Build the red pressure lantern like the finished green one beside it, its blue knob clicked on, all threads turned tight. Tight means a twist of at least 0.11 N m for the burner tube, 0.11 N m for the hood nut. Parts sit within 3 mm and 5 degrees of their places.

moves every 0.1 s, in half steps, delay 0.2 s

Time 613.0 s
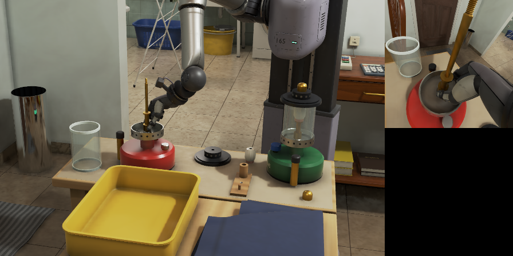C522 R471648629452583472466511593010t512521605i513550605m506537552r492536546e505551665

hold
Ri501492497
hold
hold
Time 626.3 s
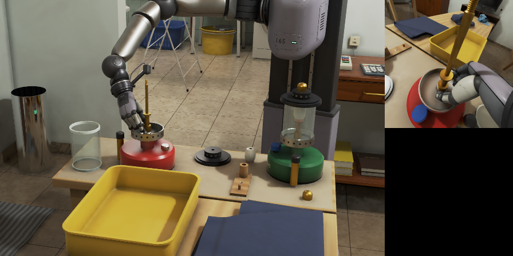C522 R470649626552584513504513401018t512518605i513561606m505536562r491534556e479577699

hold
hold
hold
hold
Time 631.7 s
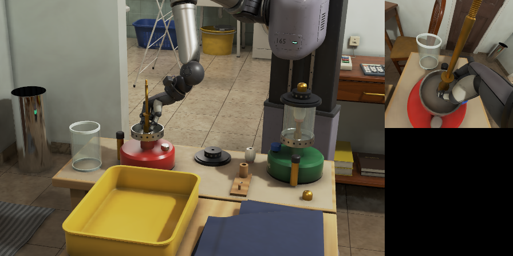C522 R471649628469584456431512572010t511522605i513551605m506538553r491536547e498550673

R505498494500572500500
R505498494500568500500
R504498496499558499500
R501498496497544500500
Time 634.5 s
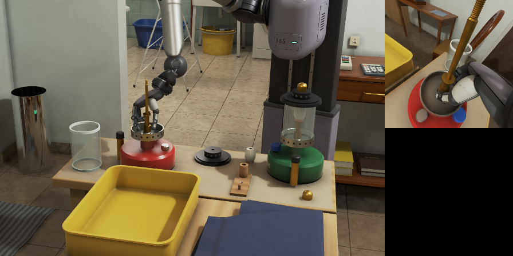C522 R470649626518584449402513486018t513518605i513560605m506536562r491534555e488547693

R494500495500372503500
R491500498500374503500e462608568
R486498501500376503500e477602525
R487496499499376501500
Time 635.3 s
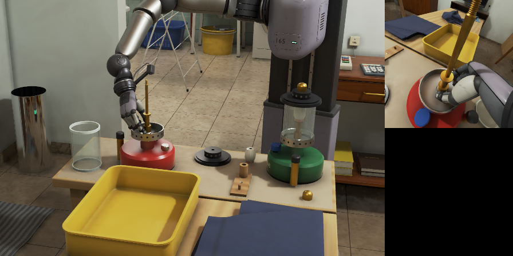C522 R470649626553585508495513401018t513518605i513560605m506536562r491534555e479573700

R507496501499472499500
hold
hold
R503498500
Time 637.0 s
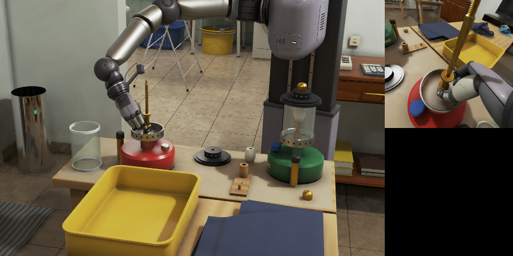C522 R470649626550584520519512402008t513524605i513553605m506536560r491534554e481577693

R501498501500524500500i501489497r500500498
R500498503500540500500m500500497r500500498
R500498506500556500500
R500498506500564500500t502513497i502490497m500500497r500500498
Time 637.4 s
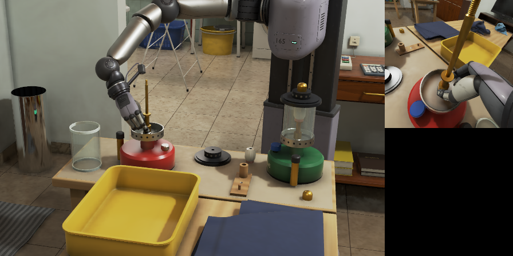C522 R470649626552584514508512401009t512523604i513552605m506537557r491534551e480575696

R500498506500570500500
R500498506500570500500
R503498506500570500500m500501498r500501498
R504500504500570500500
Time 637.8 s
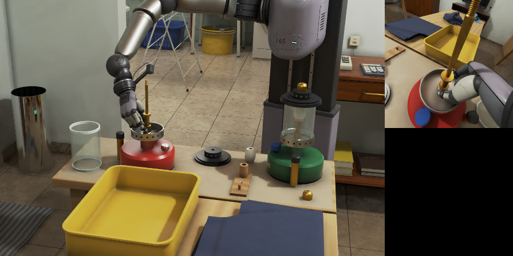C522 R470649626554584495472512405008t512524605i514552605m506537554r491534550e478569707

R504500504499572501500
R504500504499572501500
R504498504499572501500t504513497r500501499
R504498504500570500500
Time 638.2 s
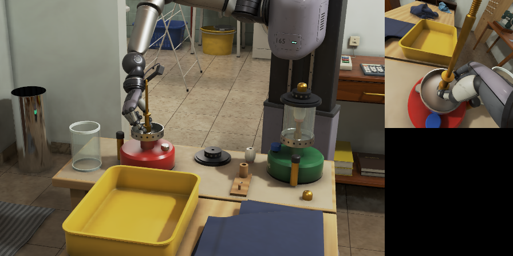C522 R470649627548584474438512423009t511524605i514552605m506538553r491535548e479561710

R503498503500570500500
R503498503501572501500
R504498504501572501500
R503498503501572501500
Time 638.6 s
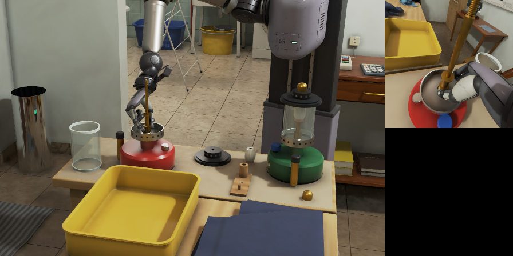C522 R470649627535584458413513452009t512524605i514552605m506538553r491536547e483552702

R504500501501572501500
R504500501501572501500
R506500500500570503500
R506500500500570503500
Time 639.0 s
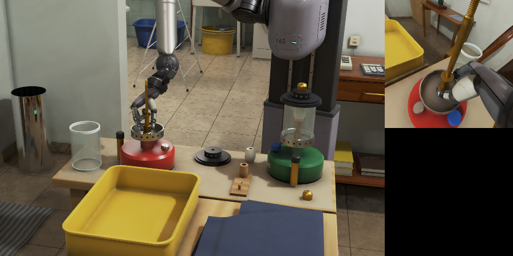C522 R470649627516584448401513490009t512523605i514552605m506538553r491536547e489546690

R507500498501570501500t505514496i501491497
R507498498501572501500
R507498495500572500500
R507498495500572500500
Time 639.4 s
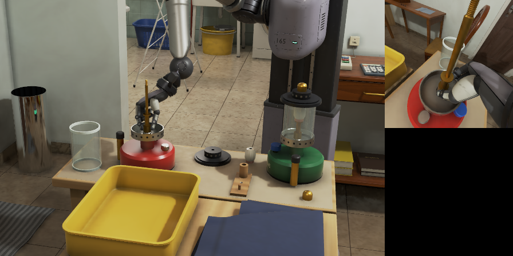C522 R471649628494584446405512528010t513522605i514551605m506538553r491536547e496545679

R507498495500572500500
R507500495500572500500
R507500495500572500500
R508500494500572500500
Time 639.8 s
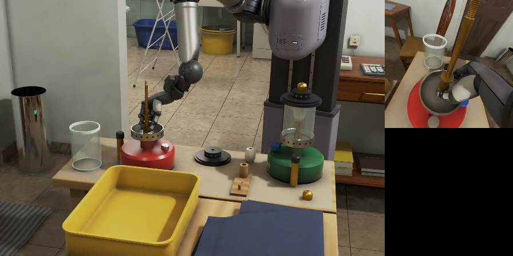C522 R471649628474584452423512563010t512522605i514551605m506538553r491536547e501547672

R507500495500570500500t505515496i500493498
R507500493499570499500
R505500494499570499500
R505500494499560499500
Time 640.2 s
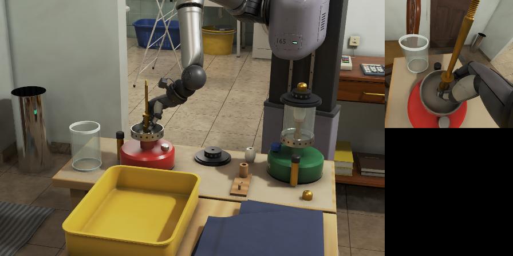C522 R471649627457584466453511588010t512522605i513551605m506538553r491536547e503552667

R505500494500548497500
R504500496500530497500
hold
hold
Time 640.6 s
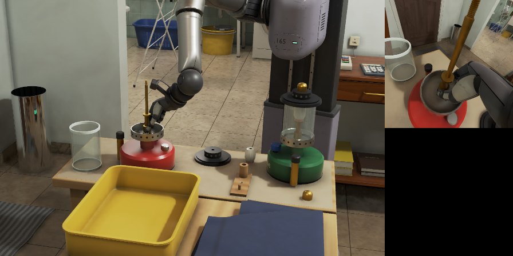C522 R471649627450584480481511597009t512523605i513552605m506538553r491536547e504558664

hold
hold
R501498501500500500500
hold
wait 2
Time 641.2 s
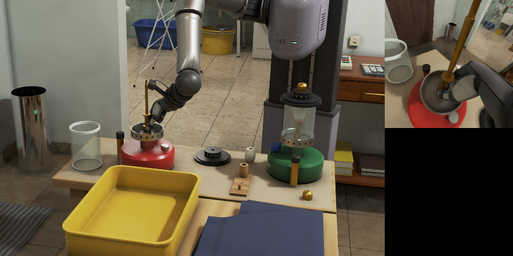C522 R471649627449584482483511598009t512523605i513552605m506538553r491536547e504558663

R500500500499496499500t505512497i501493498
R500500500497494500500t502505499i500497499
R500500500497492500500t500499500i500501500
R500500500499490499500t500498500i500502500
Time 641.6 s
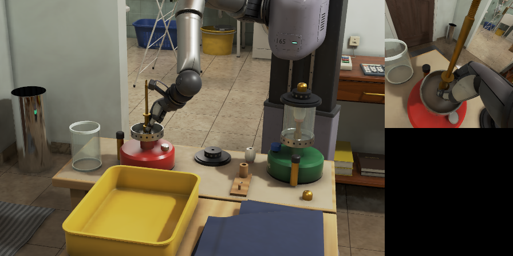C522 R471649627449584481482511598010t512522605i513552605m506538553r491536547e504558663

R501500499499480499500t501498500i500504500
R500500500499464499500t501497500i500505500
R499500501499436499500t501496499i500507500m500499504r500499503
R496498504500408500500t500498499m500499506r500499504
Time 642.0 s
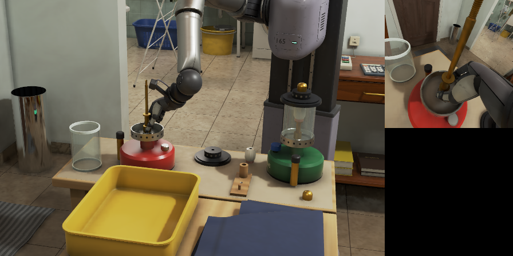C522 R471649627451584476473511596015t513519605i513555605m506538553r491536547e503556665

R496498504500388500500m500499506r500499504
R497498506501378499500t500501500m499500505r500499505
R499500504503374497500m499500504
R500500503503374497500r500499503
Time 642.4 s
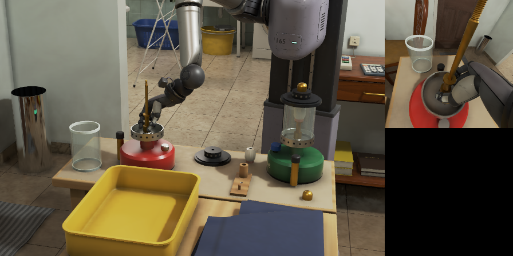C522 R470649627471584453426511567019t513517604i513560605m506536559r491535552e502548671

R499500501501374499500
R499500499501374499500r500500501
R497500497500372500500
R498500496500372500500
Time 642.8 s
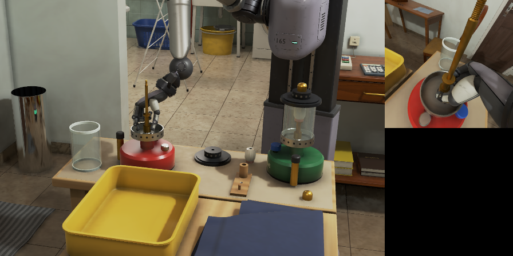C522 R470649627503584446402512513018t513518604i513561605m505536562r491534555e496544680

R497500494499372501500
R495500493499372501500
R489498498500374503500e453628593
R483496501499376504500e472620540
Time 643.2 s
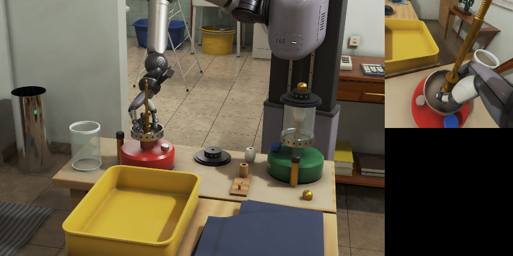C522 R472649625543583465423514438018t513518604i513561605m505536561r491534555e481556705

R486496501499376504500m500500501
R494494497497378500500
R501496496497392497500
R507496495497414497500
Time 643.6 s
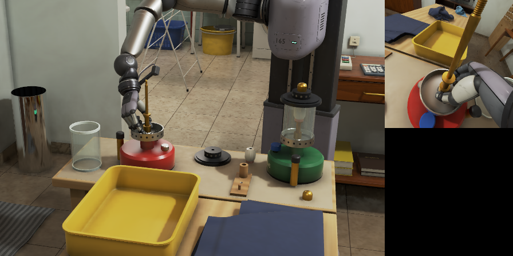C522 R470649626553585500479513403018t513518604i513561605m505536562r491534555e478572705

R508496497497446497500
R507494498499472499500
R504496501
hold
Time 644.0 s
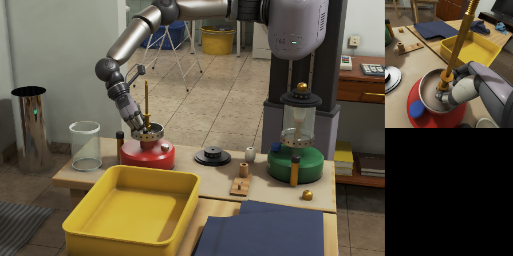C522 R470649626551584519517512402018t513518604i513561605m505536562r491534555e481578694

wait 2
Rt500504500i500496500
Rt500505500
Ri500495500
Rt500504500i500495500
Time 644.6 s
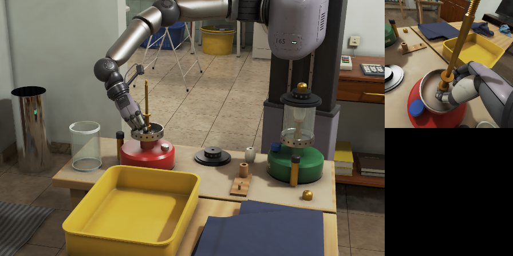C522 R470649626551584520518512402016t513519604i513559605m505536562r491534555e481578693

Rt500499500i500495500
Ri500495500
Ri500495500
Rt500502500i500498500
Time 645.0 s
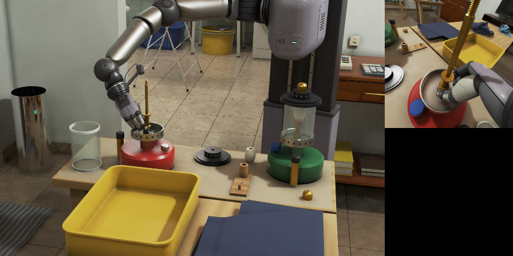C522 R470649626551584520518512402011t513521605i513554606m505536562r491534555e481578693

Rt500507499i500495498m500500499
Rt500511498i501491497m500500498r500500497
R503498503500502500500t501512497i502489496m500500497
R501498501500510500500
R501498501500522500500t501512497i502488496m500500497r500500498
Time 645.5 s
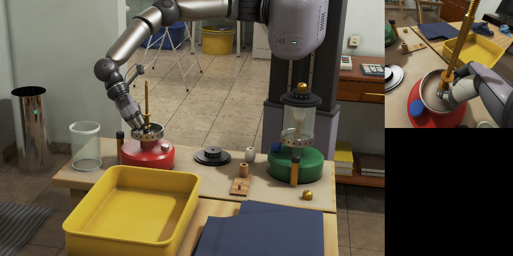C522 R470649626551584520518512402009t513522605i513552605m505536561r491534554e481578693

R502498504500540500500r500500498
R500498506500556500500m500500497r500500498
R502498507500566500500
R502498507500570500500t502512497i501489497m500500497r500501498
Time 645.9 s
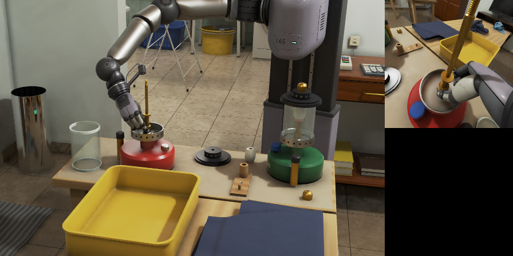C522 R470649626553584513505512401009t512522604i513551605m505536558r491534551e479575700

R502498507500570500500
R502498507499570501500
R503500506499570501500i502489496m500501498r500501498
R506500505500570500500
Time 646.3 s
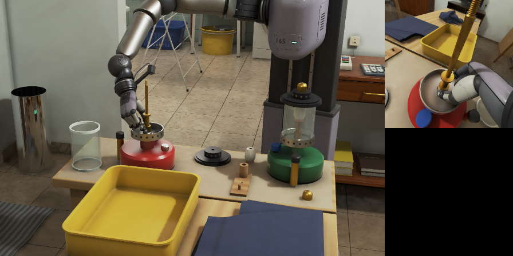C522 R470649626554584492467512406009t512523604i513551606m505537555r491535549e478570710

R506500505500570500500
R506498505500570500500
R505498507500572500500
R503498506500572500500
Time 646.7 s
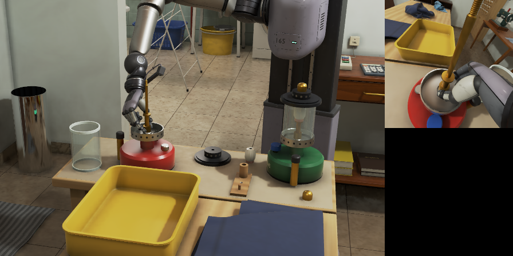C522 R470649626547584472434512426009t511523604i513551605m505537553r491536547e480559709

R503498506501572501500
R504498504501572501500t505511497
R504498504500572503500
R506498503500572503500
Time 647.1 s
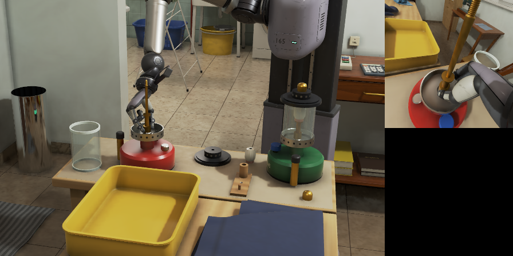C522 R470649627533584456411513457009t511523604i513552605m505537553r491536547e486549697

R506498503501572501500
R507498501501570501500
R508498500501570501500
R508498500501570501500
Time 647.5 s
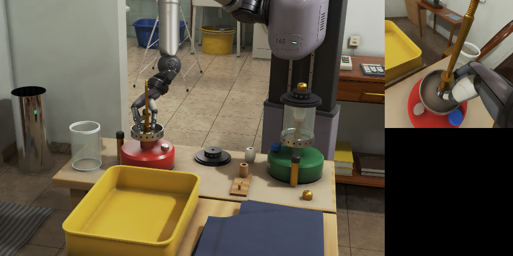C522 R470649627513584447401513495010t512522604i513551605m505537553r491536547e494544683

R508498500501572501500
R508498497500572500500
R508498497500572500500
R510498495500572500500
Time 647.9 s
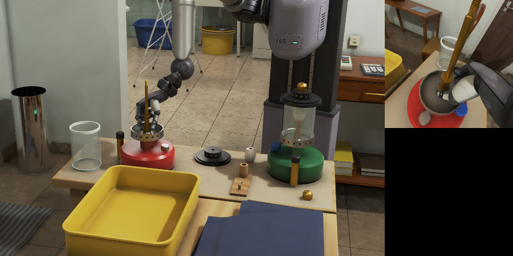C522 R470649627492584447406512533010t512522604i513550605m505537553r491536547e503543672

R510498495500570500500
R510498495500570500500
R508498494499570499500
R508498494499572499500
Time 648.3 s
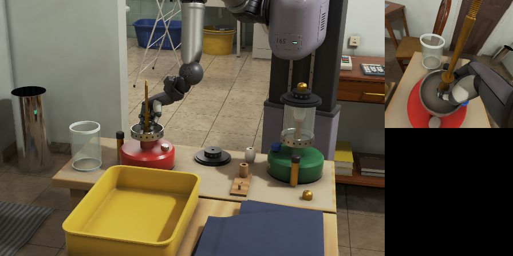C522 R471649627471584454427511567010t512521604i513550605m505537553r491536547e508546666

R510500492499572499500t505514497i501491497
R508500491499570499500
R508500491499560499500
R507498493499546499500
